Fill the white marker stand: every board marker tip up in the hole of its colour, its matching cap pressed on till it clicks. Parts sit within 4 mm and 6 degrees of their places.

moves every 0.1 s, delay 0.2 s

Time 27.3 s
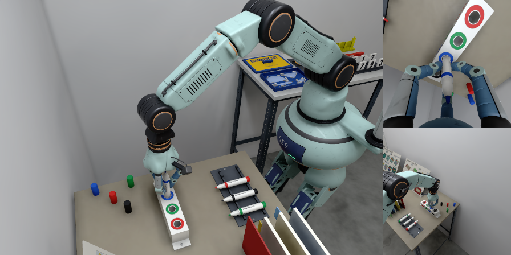C539 R475668389501600496407500463010t500482646i513508646m495503645e541565430

R500513500
R500514501
R500511501t500509496i490491494m508495495
R500507500t500503498i497497498m503498498
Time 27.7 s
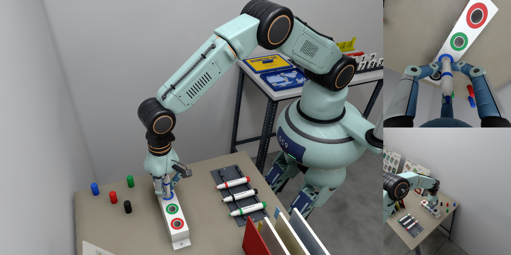C539 R475672389501600496407500463010t500482646i513507646m495502645e540567429

Rt500499500i501501500m499501500
Rt500497500i503502500m497502500
Rt500495500i504502500m496503500
Rt500493500i506503500m486508500
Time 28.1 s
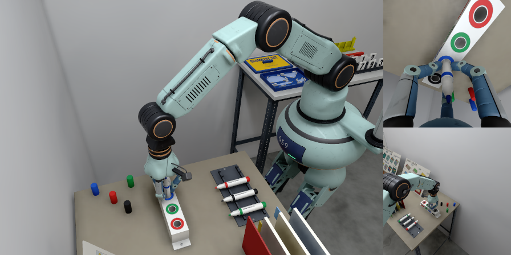C539 R475674389501600496407500463014t500480646i515509646m493503646e539568429

Rt500496500m488507501
Rt500501500i503502500
Rt500503501
hold
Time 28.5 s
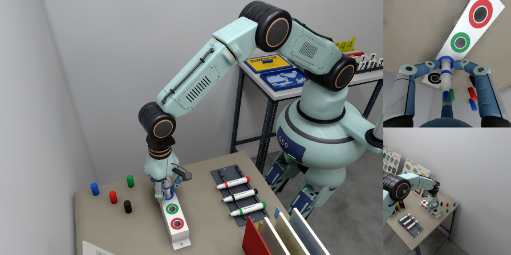C539 R475674389501600496407500463030t500475646i520511646m482510646e539568429

Rm499501500
Ri500500501
hold
hold
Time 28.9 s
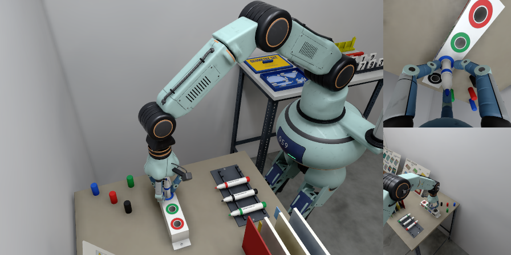C539 R475674389501600496407500463030t500477647i520512646m480511646e539568429

hold
hold
hold
hold
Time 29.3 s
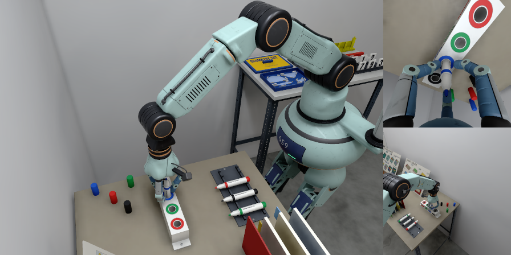C539 R475674389501600496407500463030t500477647i520512647m480511646e539568429

hold
hold
hold
hold
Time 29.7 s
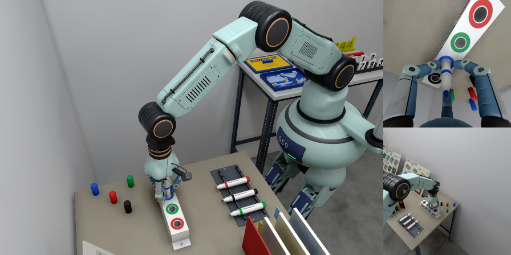C539 R475674389501600496407500463030t500477647i520512647m480511646e539568429

R503488499
R506475498t500496500i503502500m497502501
R505463498
R503458499500500499500
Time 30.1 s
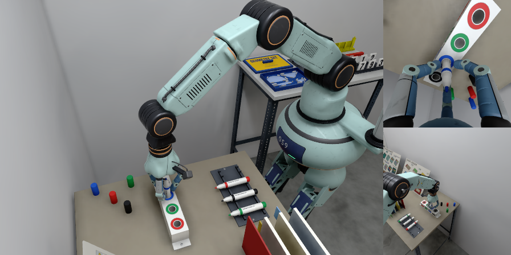C539 R476668388501600496407500463031t500477647i520512647m480512646e541565430

R506462501502500495500m498501500
R512472504504500491500
R518488506505501487500
R522503507506501485500
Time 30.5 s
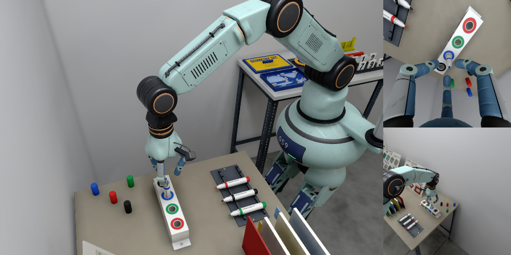C539 R481652389510600500407509464037t500473647i523514647m477513647e545560432

R524511508507500483500
R524514508507500483500
R524515508507501483500
R525516508508501483500
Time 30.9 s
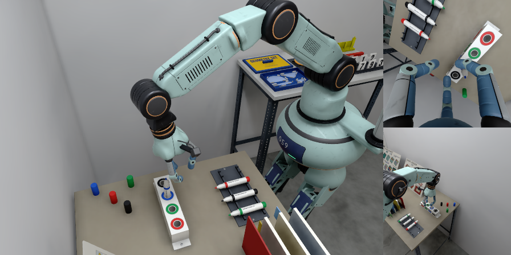C539 R490655393530595508411531466037t500473647i523514647m477513647e541566429

R525517508508500483500
R525518508507500483500
R526522508507501484500
R525526508506501485500
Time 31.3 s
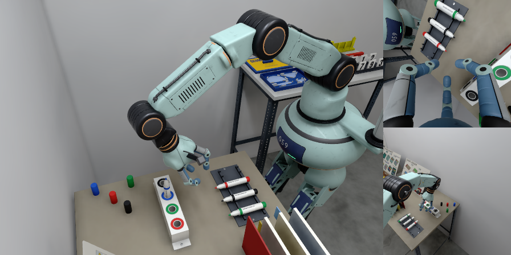C539 R502662396553583518422556472038t500473647i523514647m477513647e537575426

R520528507504501490500
R513526505502500495500
R507515502501500498500
hold
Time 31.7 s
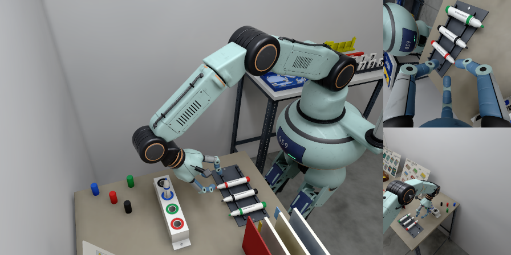C539 R511673399565572522432569477038t500473647i523514647m477513647e534583424

R500500500
hold
hold
R506506503500500501500
R512513505
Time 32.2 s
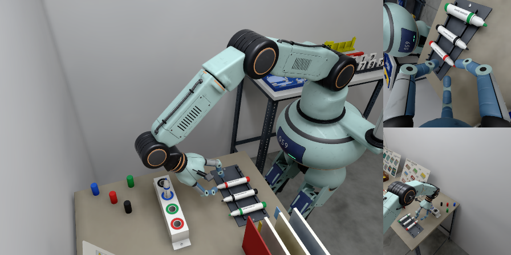C539 R512675400566572522432570477038t500473647i523514647m477513647e533584424

R514515505499499501500
R512515504t500506500i495497500m505497500
R510513504500500501500
R508510503t500506500i495497500m505497500
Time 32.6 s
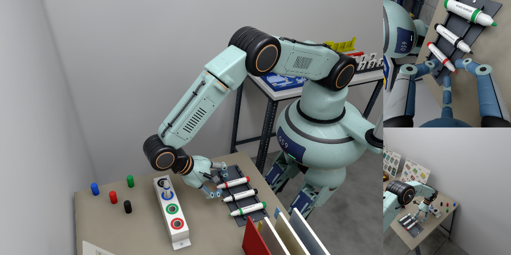C539 R517681402565573522431568476036t500474647i522513647m477513647e534582424

R504505502t500506500i495497500m505497500
Rt500506500i495497500m505497500
R500501500t500500499i495497500m505497500
Ri495497499m505497499
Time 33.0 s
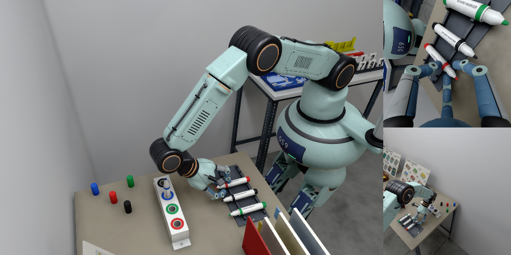C539 R519683402564573522431568476022t500481648i516510647m483510647e535581424

Ri497498499m505497499
Ri499499499m505497500
Ri498499499m501500500
Rt500505498i492496496m506497497
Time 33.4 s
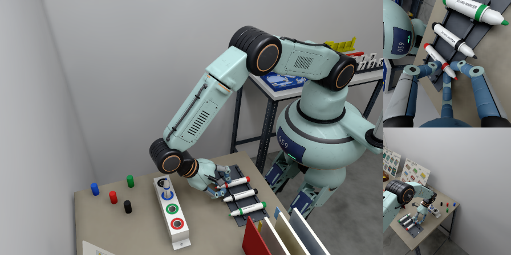C539 R519684402564573522431568476018t500479646i514508647m488507647e535581424

Rt500510496i486492493m511494493
Ri487493493
R500498500
R500490500499500501500t500508497
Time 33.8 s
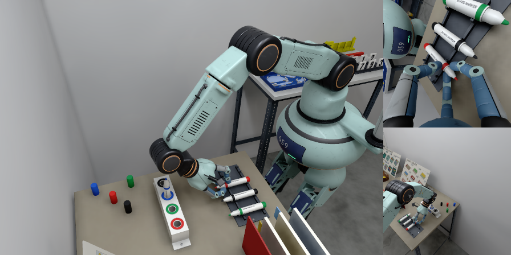C539 R519683402565573522431568476015t500481646i512507646m489506646e535581424

R500480500498500504500
R499469497497499507500m511495494
R497463494495498510500i488494494m512495493
R495464490494498513500t500505498m512496493
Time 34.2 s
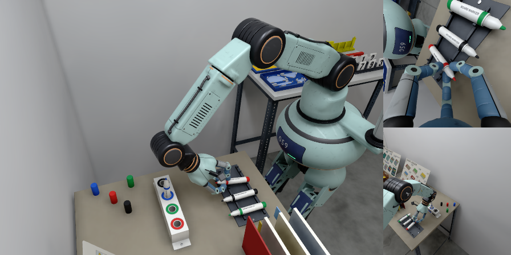C539 R518673401559579520426562473013t500483645i512506646m488505646e538573425

R493469486493498516500
R492474483492498517500
R491480482492498517500
R490484481493498517500
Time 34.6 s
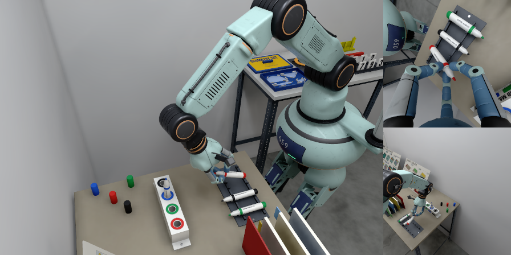C539 R515661395538592512415539465013t500483645i512506646m489505645e549557429

R490486480493498517500
R491488481492498517500i487495494m512497494
R490488481492497517500
R490488481492497517500
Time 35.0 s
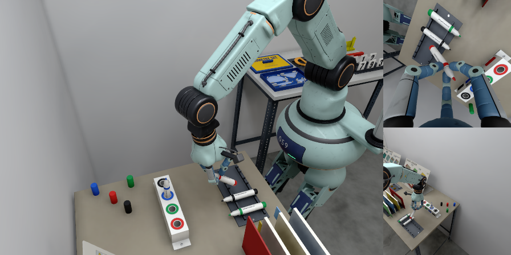C539 R510656387516599503410516460013t500483645i512506646m489505645e558548431

R490488481492498517500i487495493m513498494
R489489481492498517500
R487490481492498517500
R486493482492498517500i486495493m514497493
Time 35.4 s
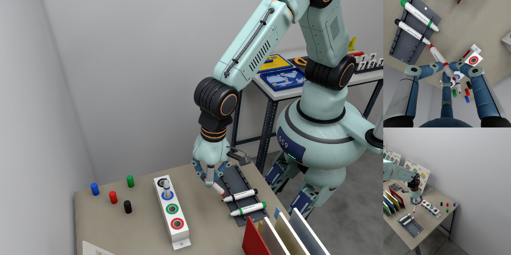C539 R504650377487599490412484456013t500483645i512506646m489506646e565543434

R483494483492498517500t500506497i485494492m515496492
R479496482492498518500t500507497i484494491m516496491
R476500483492498517500t500508497i482493490m517495491
R473504486493498515500m518495490
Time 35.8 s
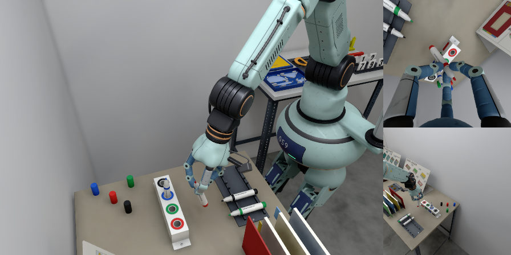C539 R496648370466592480419460457012t500484645i512507646m489506646e568541434

R472507489494498513500
R483505494496499508500
R494502498
Rm518496490
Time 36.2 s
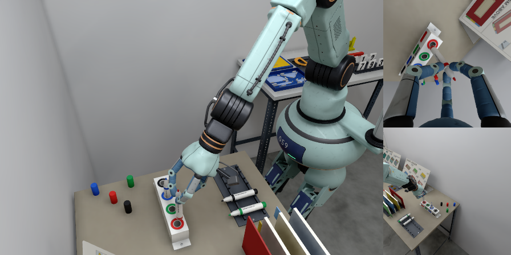C539 R486650365451582471429443459012t500484645i512507646m489506646e565544431

hold
hold
R499503499500500499500
R499505498501499498500
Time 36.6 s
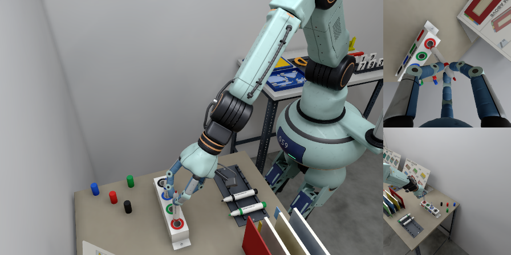C539 R486650365450582471429443459012t500484645i512507646m489506646e565544431

R500507499
R500508500500500499500
R500508500
R500507500
